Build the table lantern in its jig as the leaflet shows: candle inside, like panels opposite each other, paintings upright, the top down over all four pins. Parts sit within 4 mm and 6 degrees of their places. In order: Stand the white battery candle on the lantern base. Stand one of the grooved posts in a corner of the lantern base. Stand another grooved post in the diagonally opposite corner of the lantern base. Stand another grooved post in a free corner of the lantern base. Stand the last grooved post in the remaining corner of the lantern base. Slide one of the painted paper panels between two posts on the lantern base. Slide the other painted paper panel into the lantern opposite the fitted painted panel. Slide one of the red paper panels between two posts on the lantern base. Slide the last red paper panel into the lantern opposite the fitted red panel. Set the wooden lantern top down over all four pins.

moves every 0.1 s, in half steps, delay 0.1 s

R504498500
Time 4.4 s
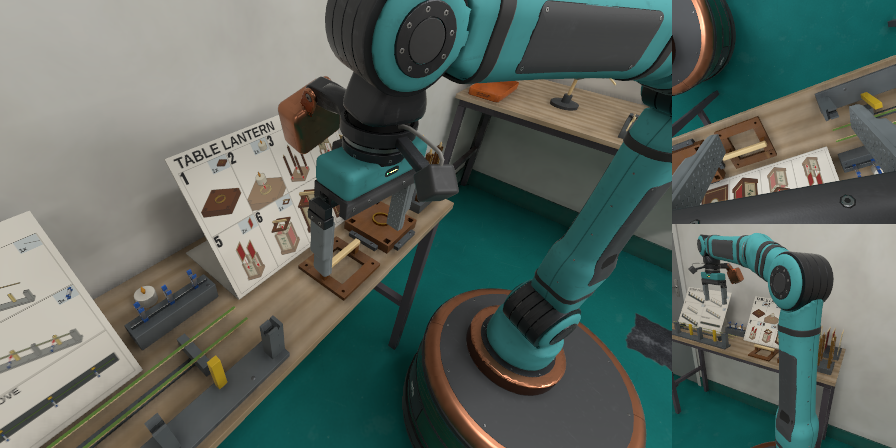C541 R511574324500600500425500434110

B499504500
B498513500
B496526500
B495538500
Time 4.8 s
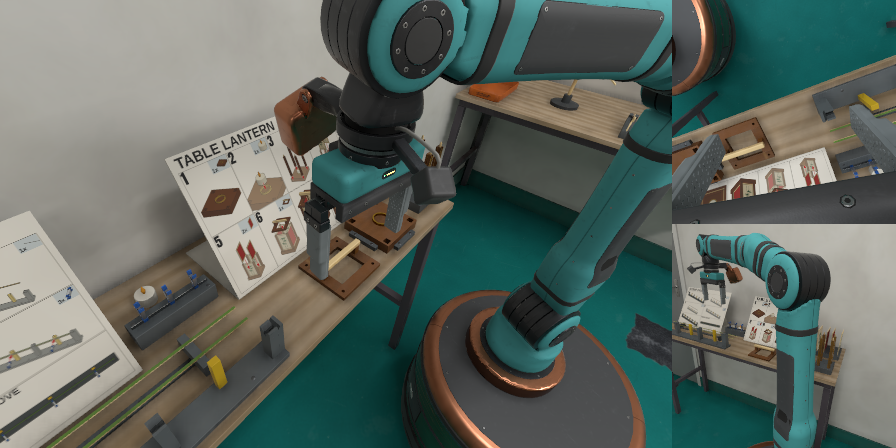C541 R506574319500600500425500434110

B493549500
B491557500
B490562500
B491564500
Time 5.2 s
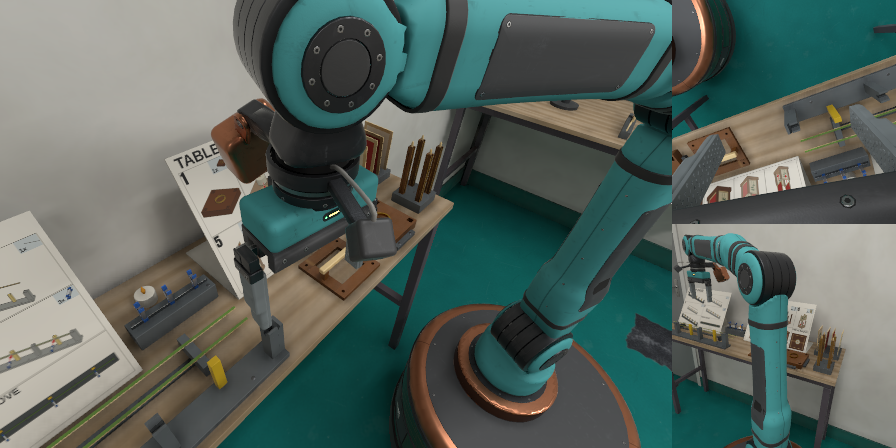C541 R493574302500600500425500434110

B491564499
B491560499
R504496500 B492553500
B494544501
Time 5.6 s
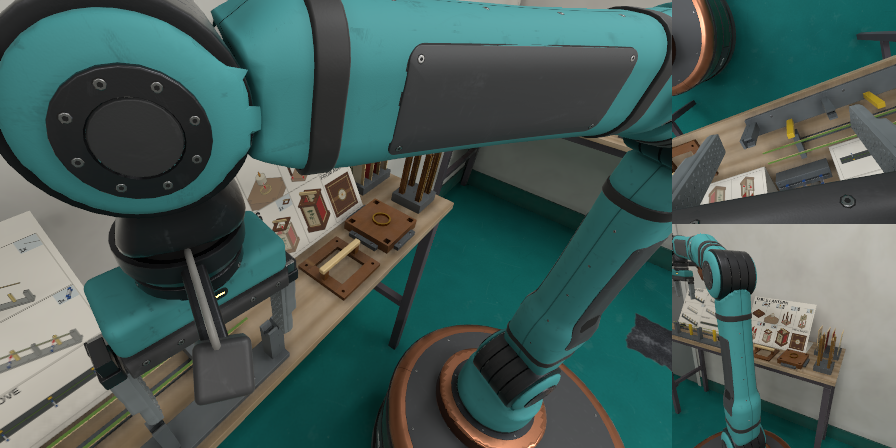C541 R476575282500600500425500434110

B495533500
B497520500
hold
hold
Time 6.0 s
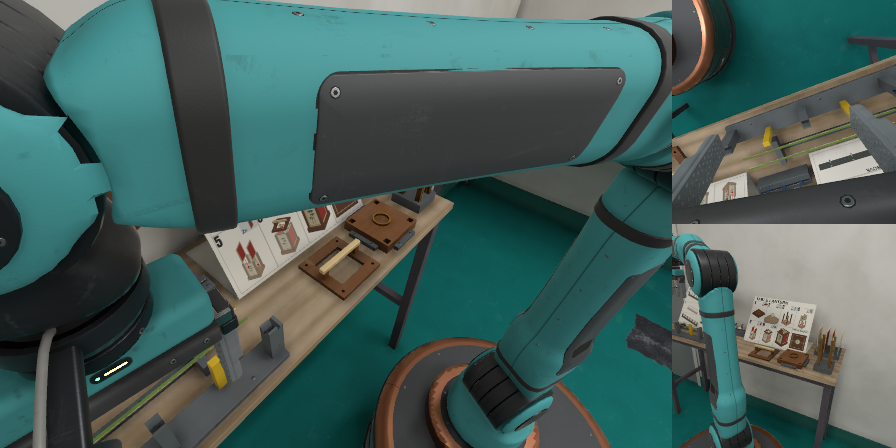C541 R470574275500600500425500434110

hold
hold
R494506510500488500466
R485512524498474500500
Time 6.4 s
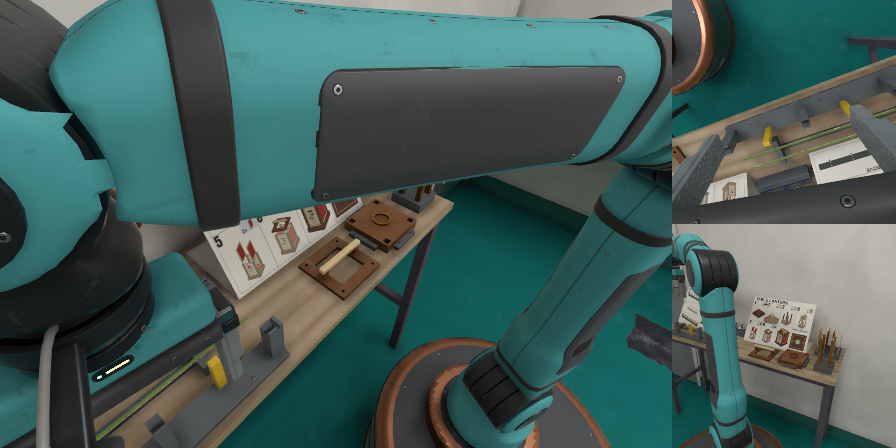C541 R470575276500600500426500433110

R473524545498452498500
R460534561498432496500
R450544577498416496500
R444552589498404496500
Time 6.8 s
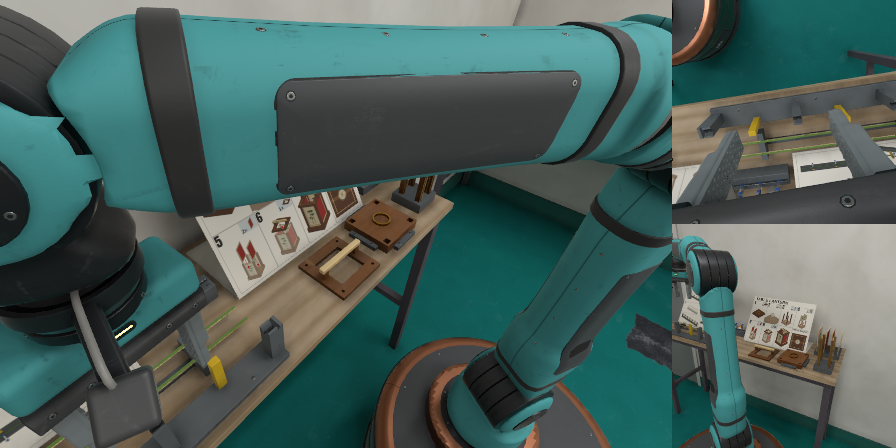C541 R464579284502600499451500413076

R440556595498398494500
R438556598498394494500
R436556600500392494500
R436556600500392494500
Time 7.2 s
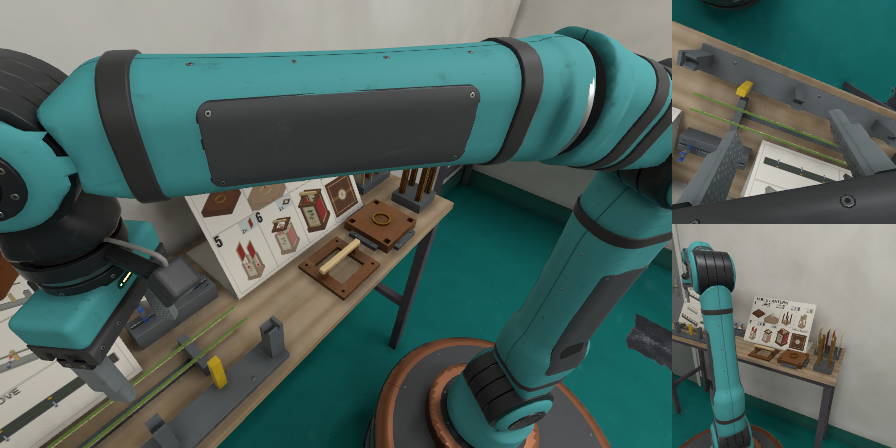C541 R452590301507600501513500401076

R436556600502392494500
R436556600502392496500
R433556602504392496500
R433556602504394496500
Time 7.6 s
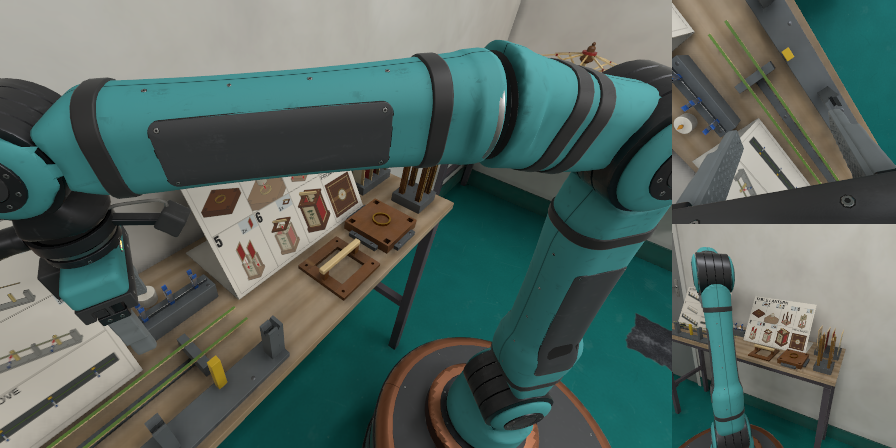C541 R443598315508600505560500420076

R433556602506394496500
R434558600506394496500
R432556600508392498500
R432556600508392500500
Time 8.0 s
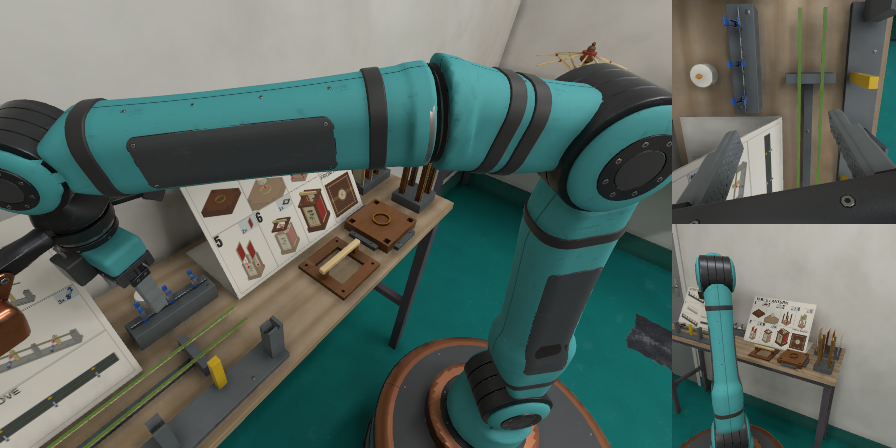C541 R430609333504599513597500474076

R434554596508392500500
R440550589508394500500
R450542571508398502500
R461534553506406502500
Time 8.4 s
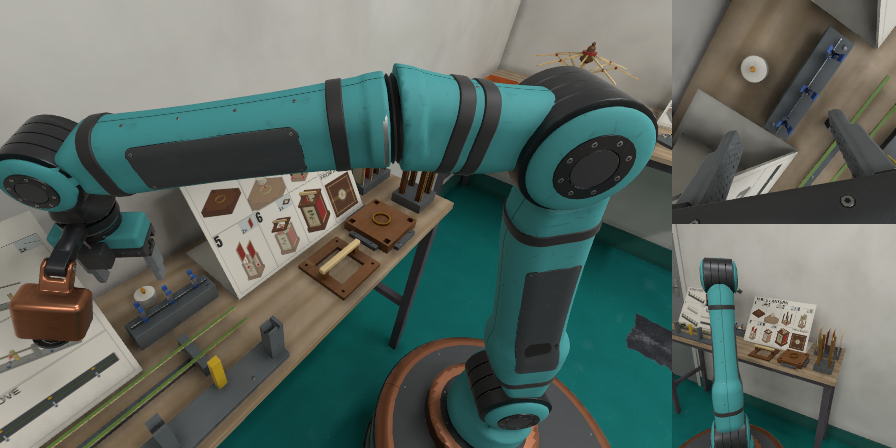C541 R420617346495599516595500531076

R471528539506426504500
R475530535504448502500
R473548537
R473566541
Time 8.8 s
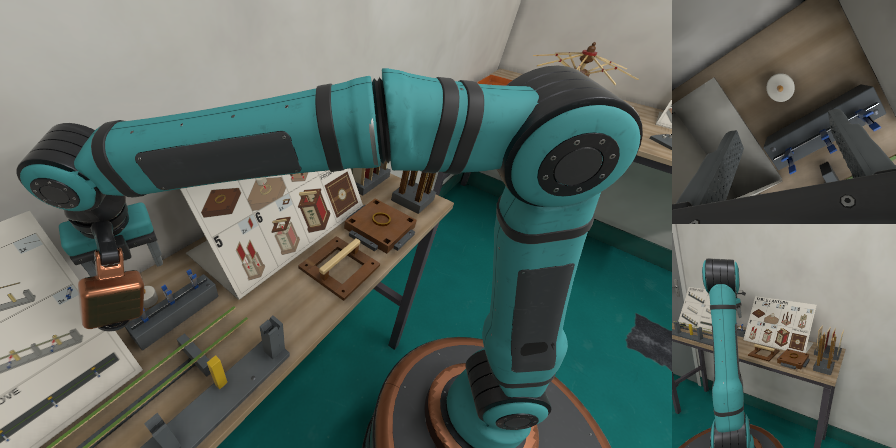C541 R416622351490598516583500556076

R479574535500496500500
R487564524
R496542510
hold
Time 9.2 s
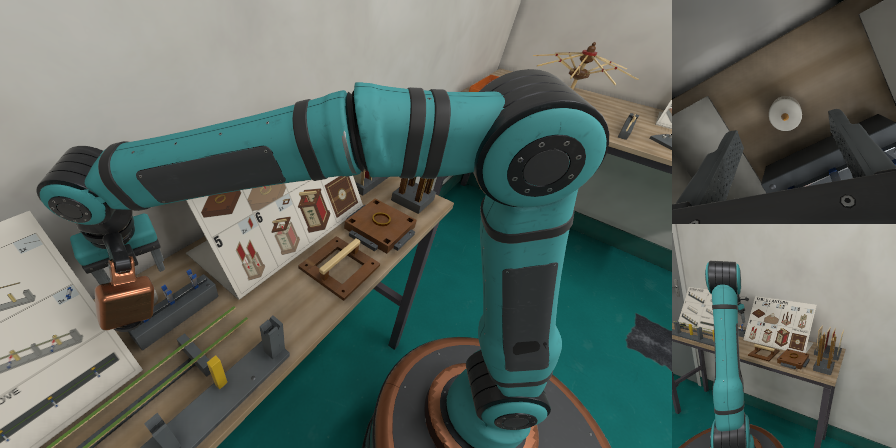C541 R413633356490598515582500557076

hold
hold
R502498500
hold
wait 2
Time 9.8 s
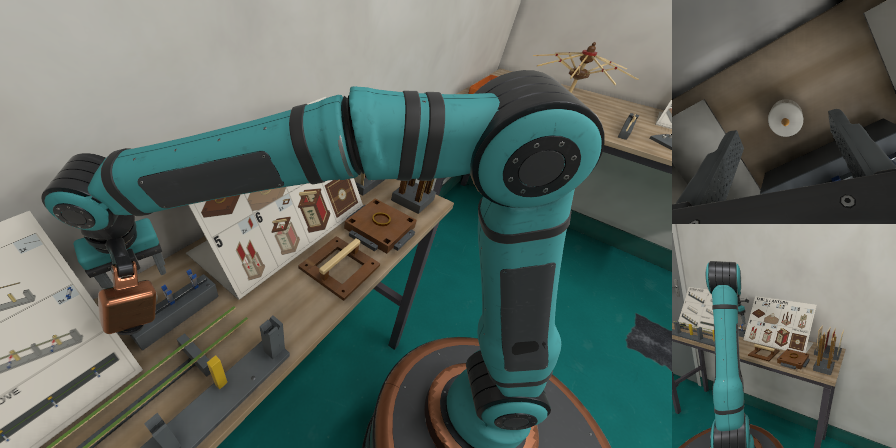C541 R413634356490598515582500557076

R504494500
hold
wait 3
R502510500498500500500
R502524500496500498500
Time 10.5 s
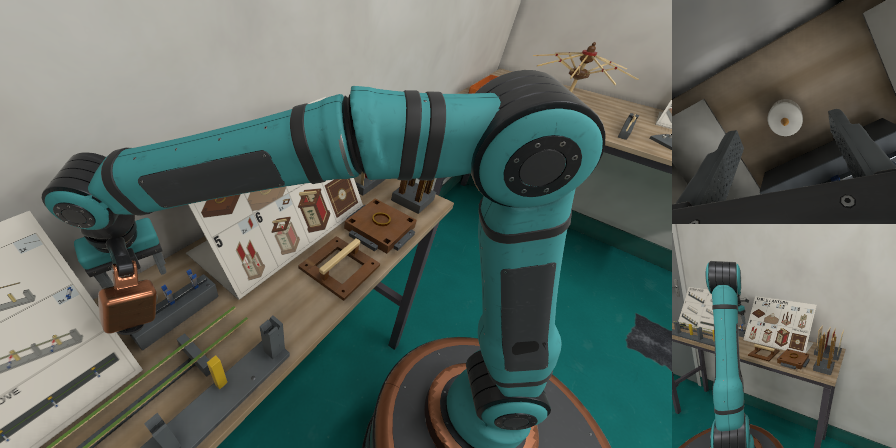C541 R413634356490598515582500557076

R502542500
R502554500
R502554500498500500500
R502550500
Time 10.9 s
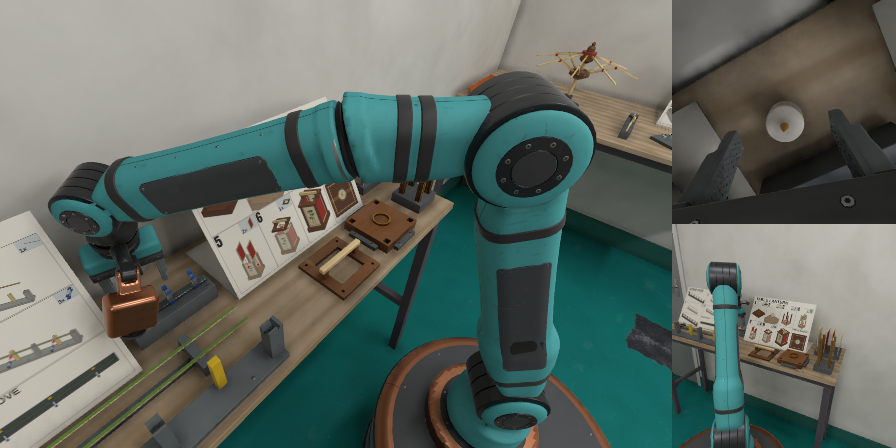C541 R413640356491599514582500557076

R502532500
R502516500
hold
hold
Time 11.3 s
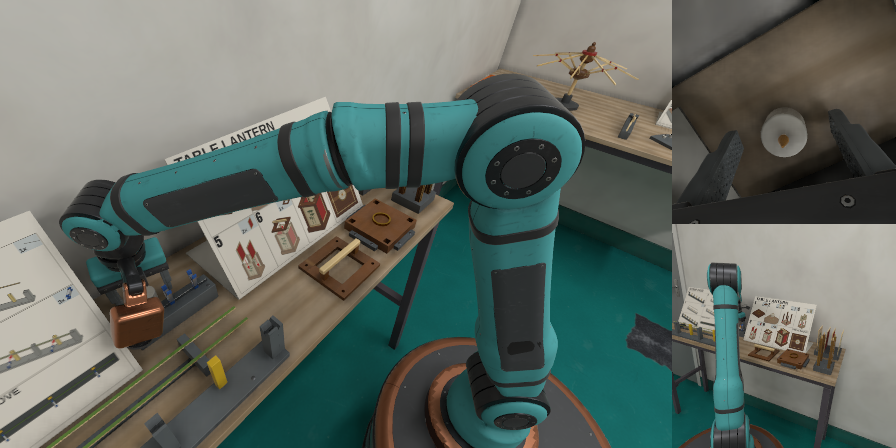C541 R413646356490599513582500557076

hold
R502498498500500500460
R502498498500500500460
R502496500500500500460
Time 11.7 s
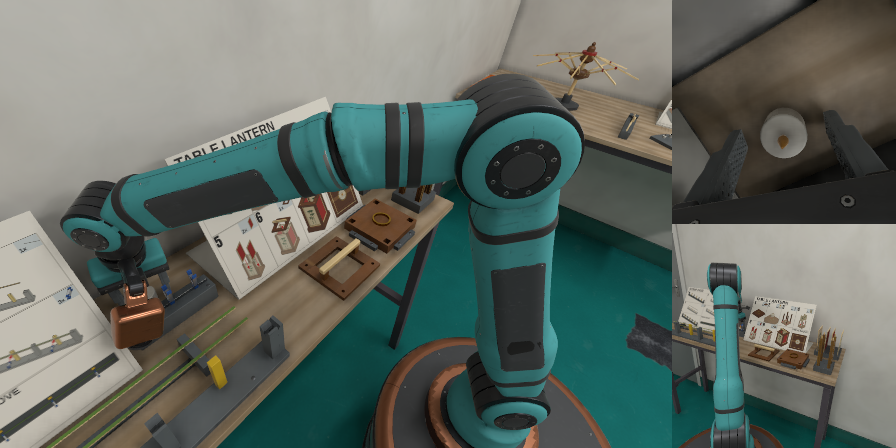C541 R413646356491599513582500557047

R502496500500500500460
R504496500500500500490
R504496500500500500490
R502496500500500500490
R502496500
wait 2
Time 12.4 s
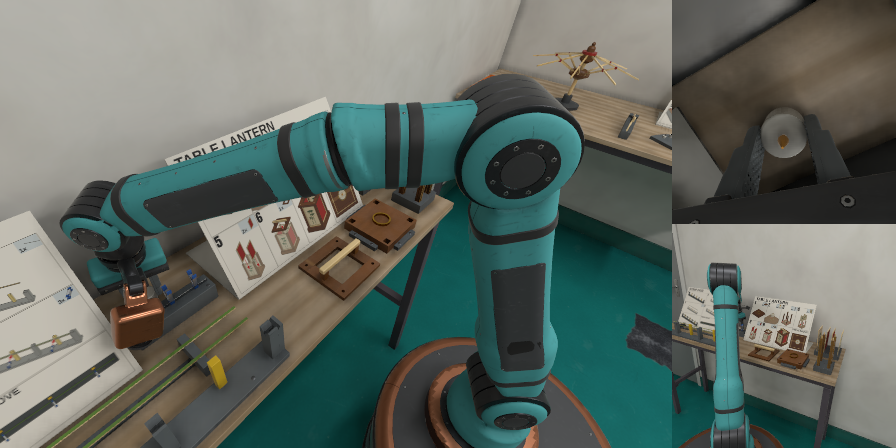C541 R413646356491599513582500557036

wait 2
R504474500
R508448500
R520416500
R534398499500500502500
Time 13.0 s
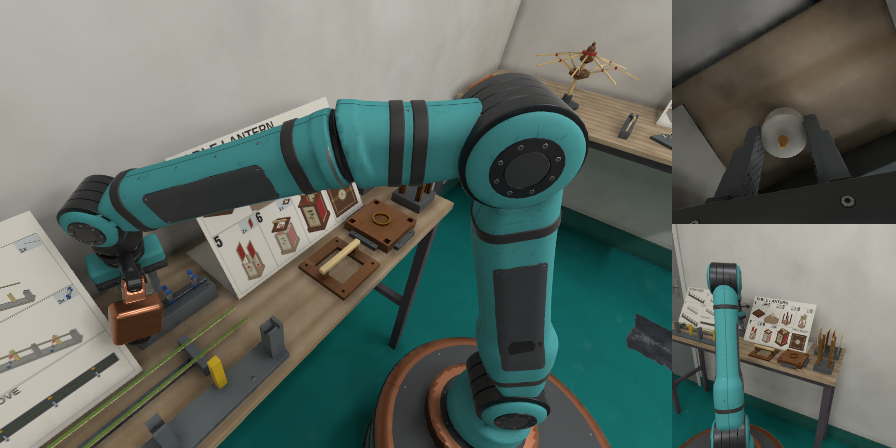C541 R414640356491599513582500557036

R546400499500506502500
R558406499500512500500
R576412500500520500500
R596412500500524500500
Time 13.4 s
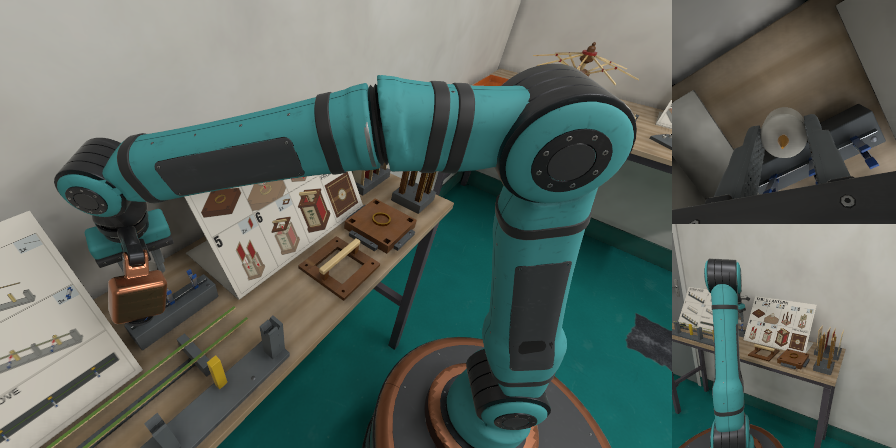C541 R422625356491599513585501553036

R614408501500526500500
R622410501500526500500
R628420509500526498500
R630434519500526498500
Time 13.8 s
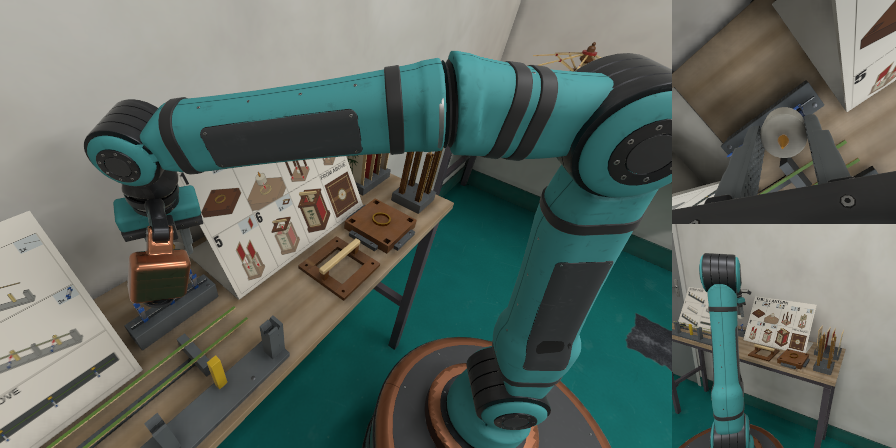C541 R440612356492599515591501541036

R625454529500526498500
R617474539500528498500
R617496555500532500500
R618512569500536500500
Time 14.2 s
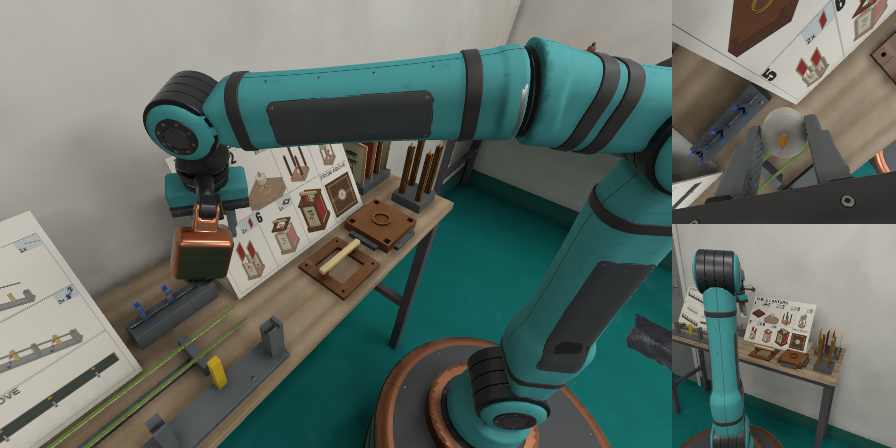C541 R459607362495599515596501526036

R622524579500536500500
R622530583500536500500
R622534585502536498500
R622536585502536498500
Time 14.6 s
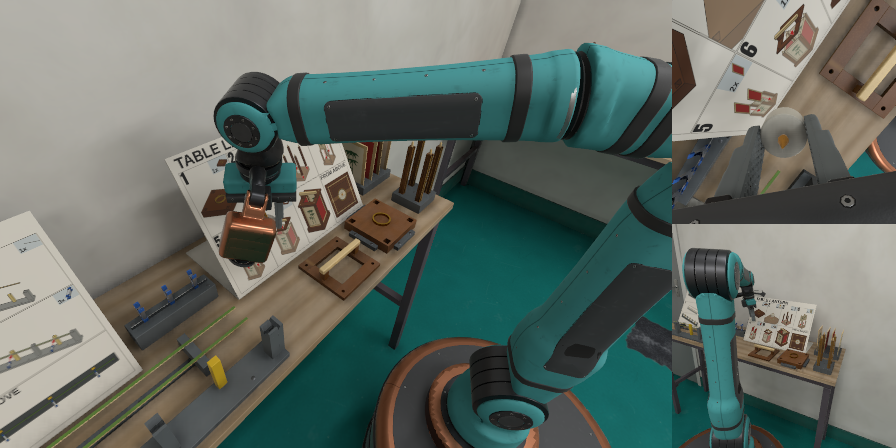C541 R477611375498599515600501507036

R622536585502534500500
R622536585500534500500
R622536587500534500500
R622536587500534500500
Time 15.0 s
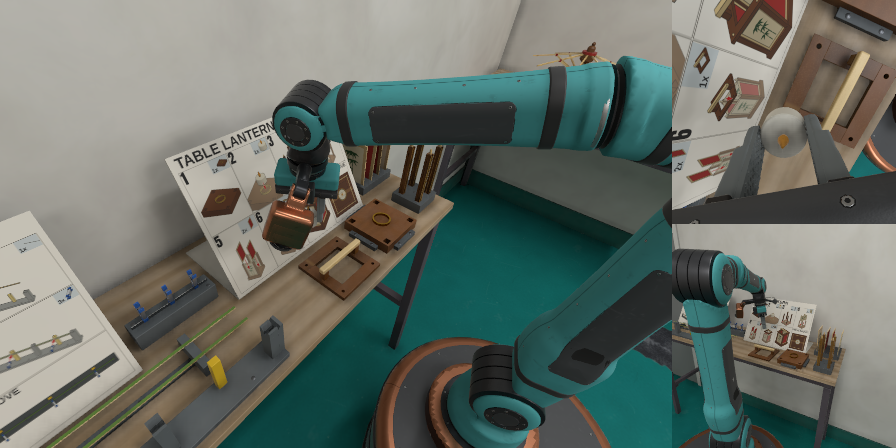C541 R496617388501599515599501488036

R622536587502534498500
R622536585502536498500
R622538585502536498500
R618536583502534500500
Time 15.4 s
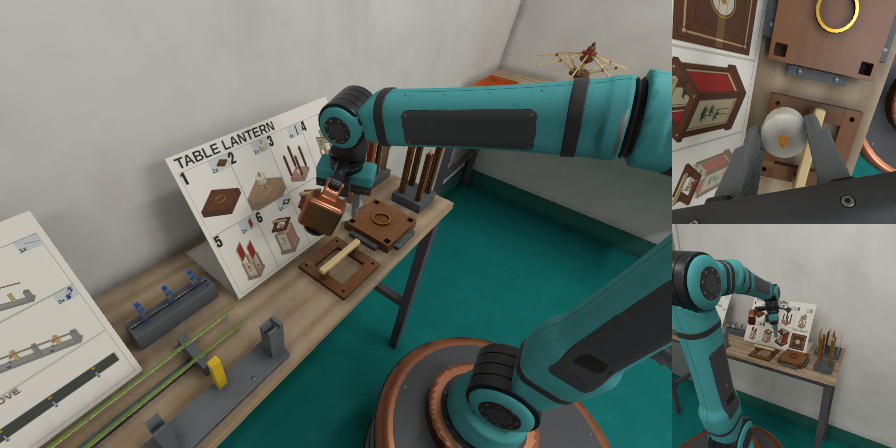C541 R515623402504599515595501469036

R608534577502532500500
R594530566502530500500
R575530554502524498500
R559532541502518498500
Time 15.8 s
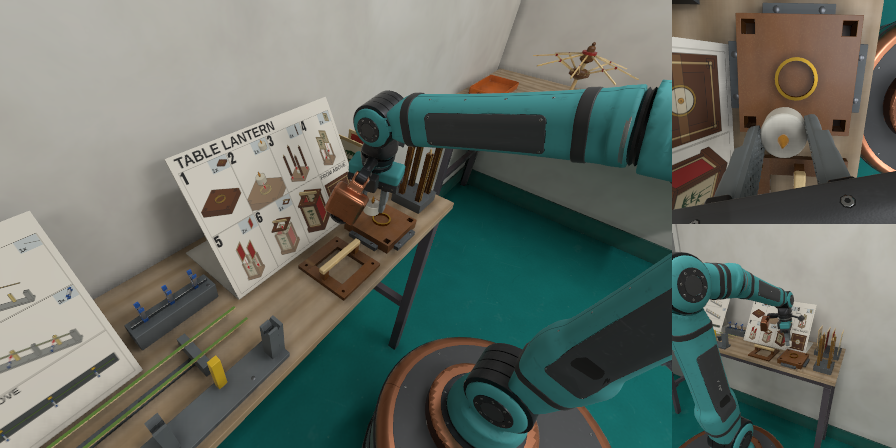C541 R531629413506599514589501454036

R539538529
R526540517
R514530508
R508518504500500500500
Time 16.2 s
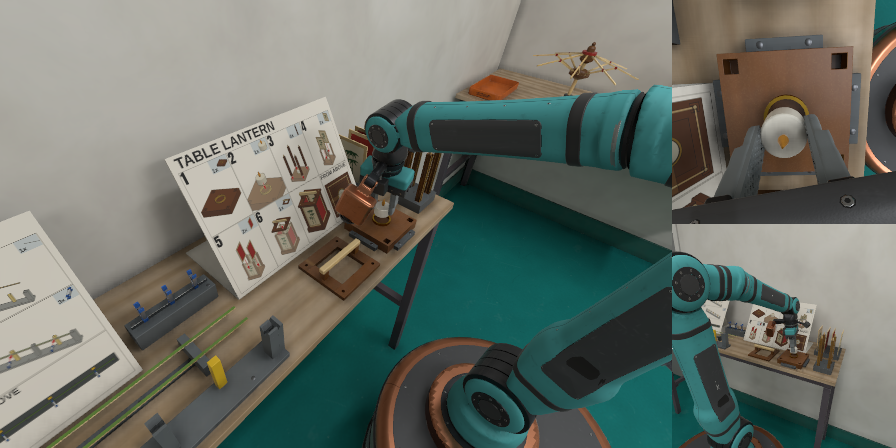C541 R536635417508599514587501450036

hold
R502500500
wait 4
R500498498
hold
hold
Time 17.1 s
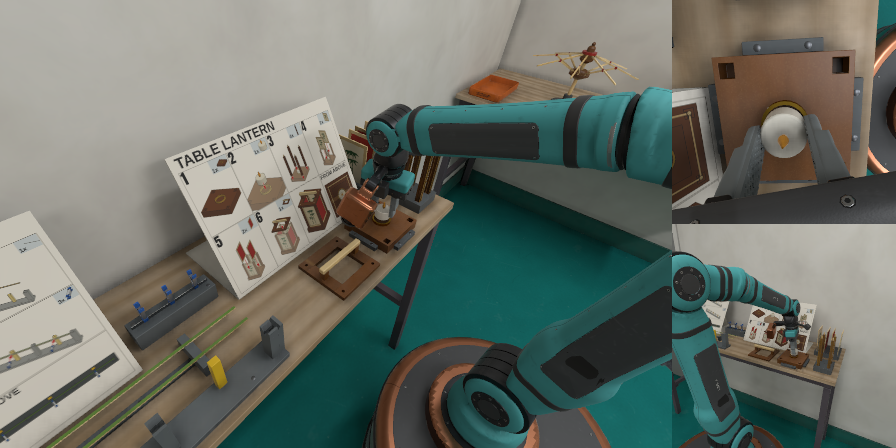C541 R536636417508599514587501450036

R500506498
R498512498
R498518498
R500518498
R500514498
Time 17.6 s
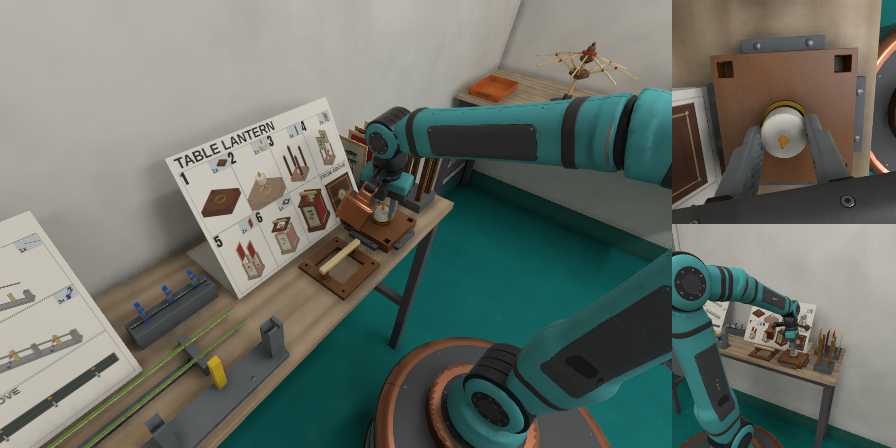C541 R536638417508599514587501450036

R500514498
hold
hold
R502502498
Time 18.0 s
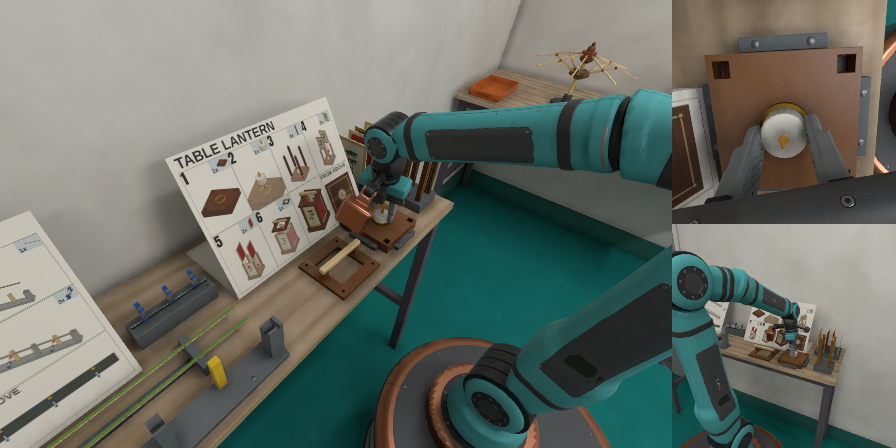C541 R536640417508599514587500450036

hold
hold
R502502498500500500514
hold
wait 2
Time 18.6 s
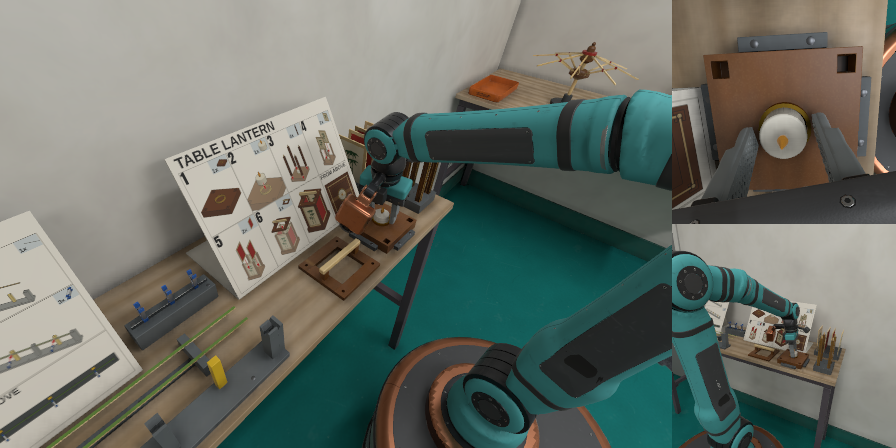C541 R536640417508599514587500450050

hold
hold
R500476498
R500452500
R502422500
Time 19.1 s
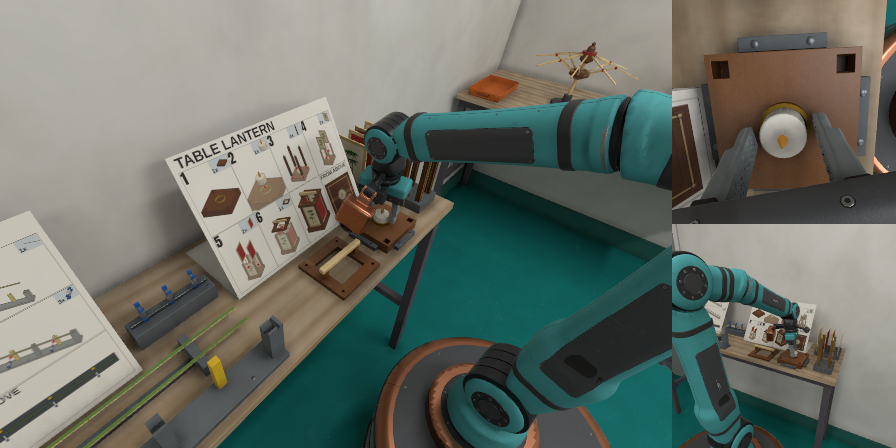C541 R536636417508599514587500450050

R508402504
R516390510
R526390519
R533402525496504502500
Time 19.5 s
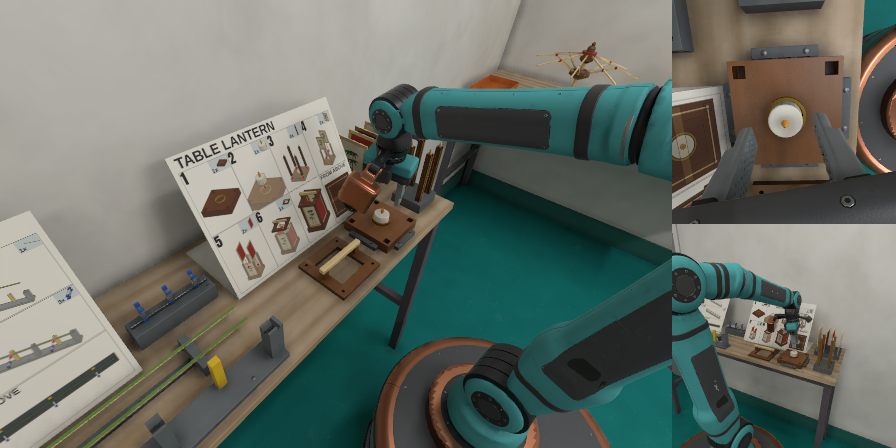C541 R537622419507599514587501450050

R541416531494508504482
R557424543490514506500
R573426554488516508500
R584430564488518508500
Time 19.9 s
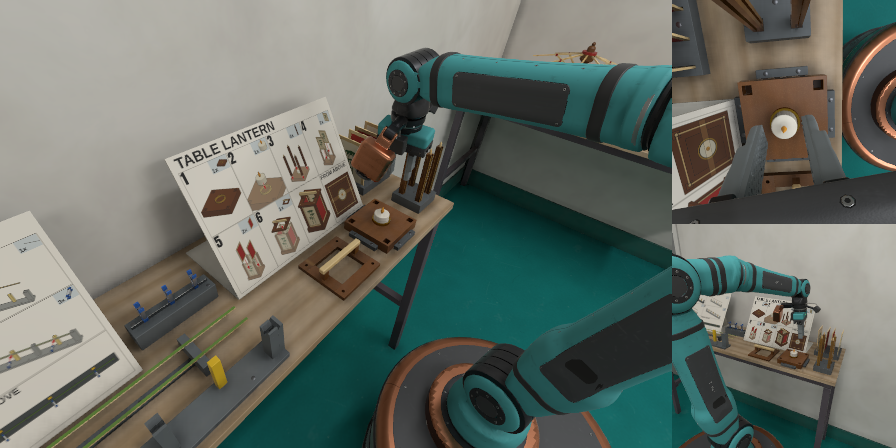C541 R547608426504600508583501444032

R590434568488518508500
R582446564488516508500
R571462554490514508500
R553492541492510504500
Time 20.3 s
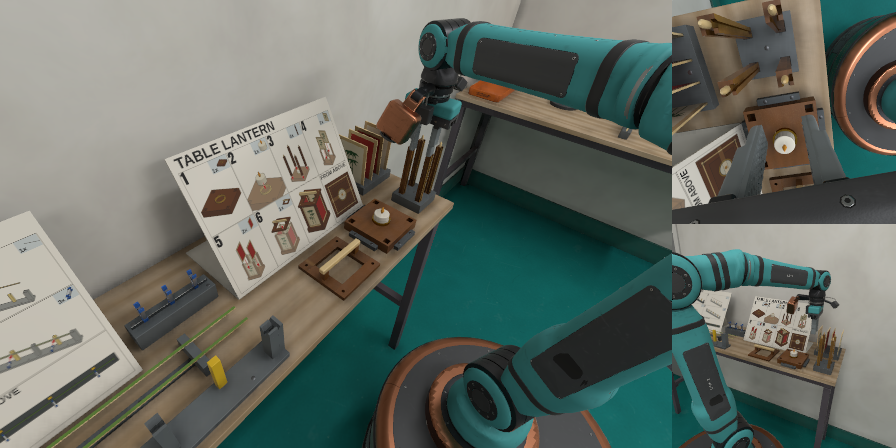C541 R559600436500600501578501437032

R539524529496506502500
R524550517
R514566508
R506566502
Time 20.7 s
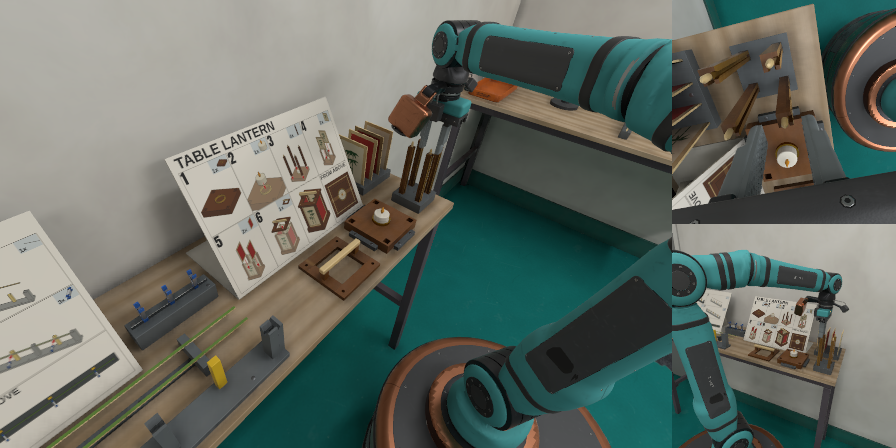C541 R563606439499600500577500436032

R502558500
R500538498
hold
hold
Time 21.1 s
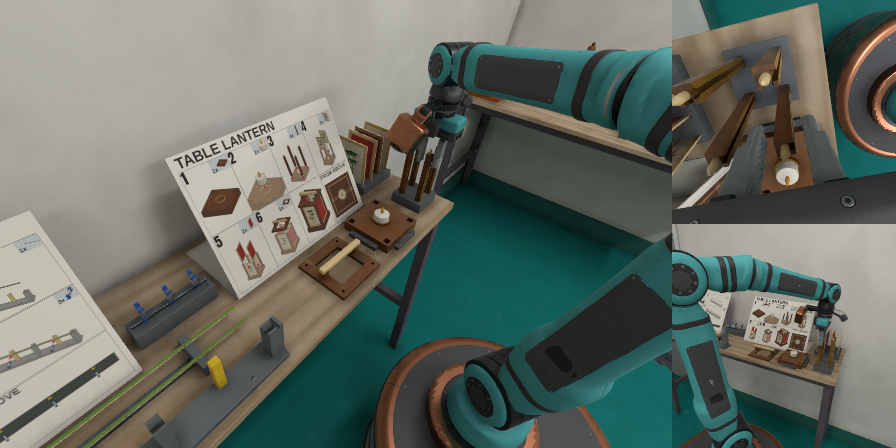C541 R563614439500600500577500436032

hold
hold
R502498498500500500468
hold
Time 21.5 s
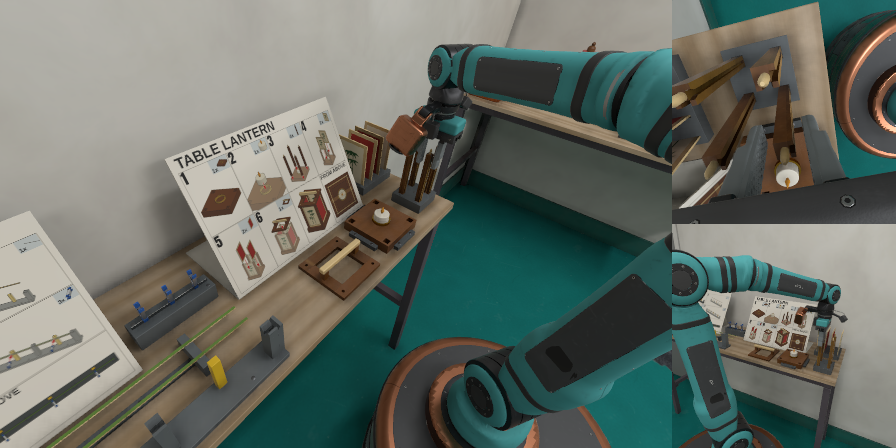C541 R563614439500600500577500436014

hold
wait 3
R500478498
R498458496
R494434488
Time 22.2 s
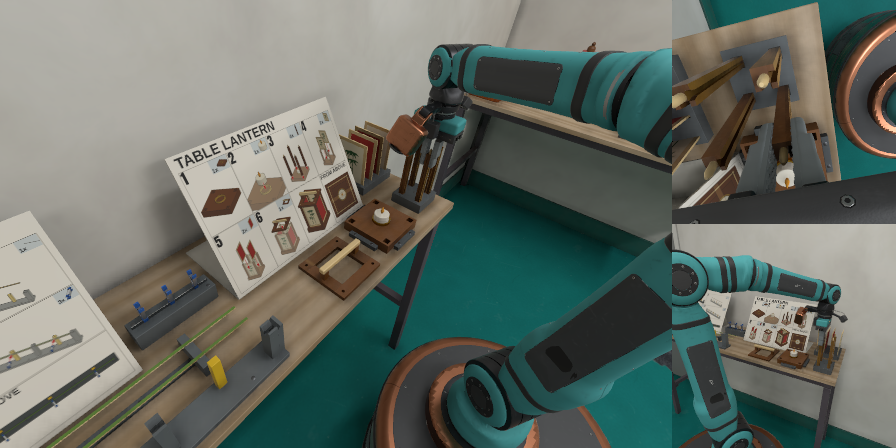C541 R563613439500600500577500436014

R489424478
R483428470500504500500
R481444466500512500500
R483462470500536500500
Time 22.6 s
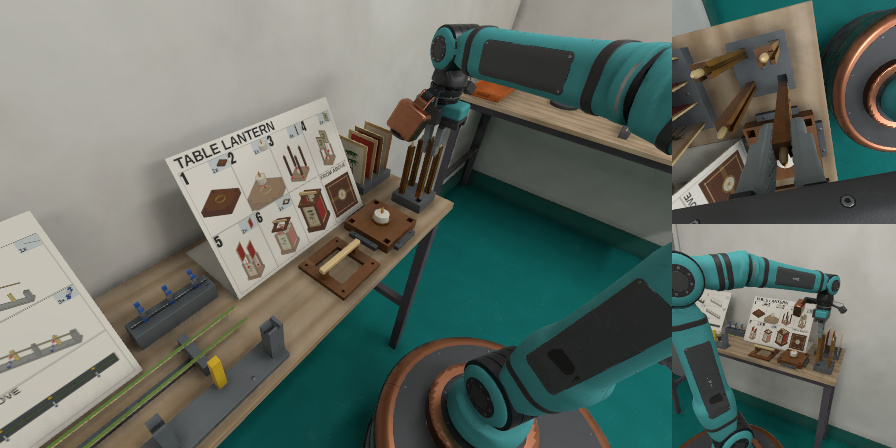C541 R561602436500600500576500435014

R485478474500562500500
R485486476500586500500
R485488474500602502500
R483490468500610502500
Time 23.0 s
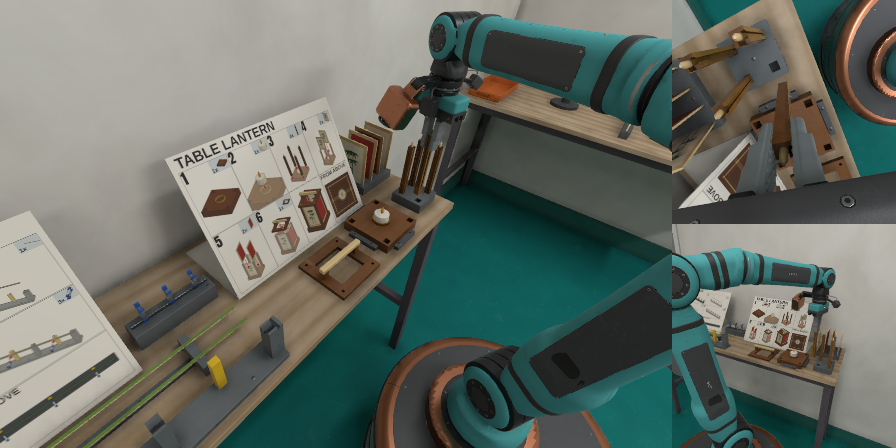C541 R558598432500600500544500410014

R479492463500612502500
R475496457500614500500
R473500453500614500500
R471502449500616500500
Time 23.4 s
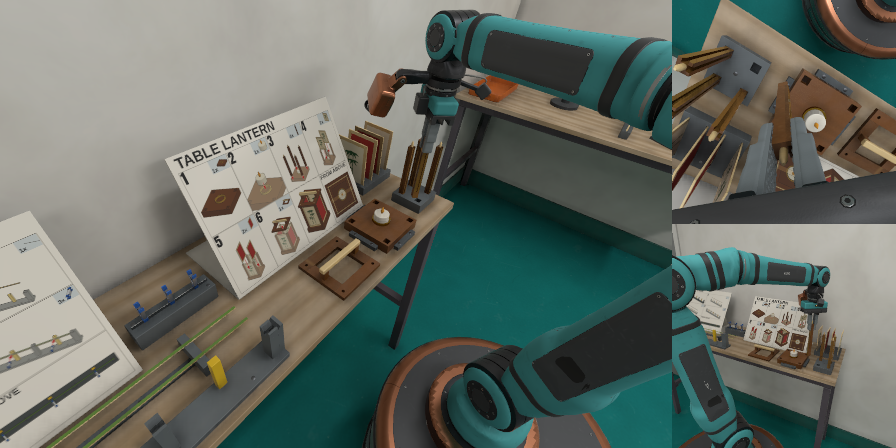C541 R554598426500600500483500401014

R469504447500616500500
R469502445502616500500
R467502445502616500500
R469502445500614502500
